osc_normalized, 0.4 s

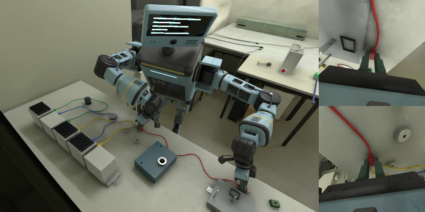R 429 -18 22, 2 -36 -93, 98 -19 9, 16. L 536 551 24, 15 34 -93, -98 19 -9, 16. Base. Camera 1028 313 729, -73 -27 -62, -40 91 7

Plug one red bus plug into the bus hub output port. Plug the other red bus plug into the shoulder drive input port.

[-0.022, -0.076, 0.371, 0.002, -0.001, 0.176, 1.00, -0.022, -0.124, 0.357, -0.006, 0.009, -0.171, 1.00, 0.000, 0.000, 0.000]
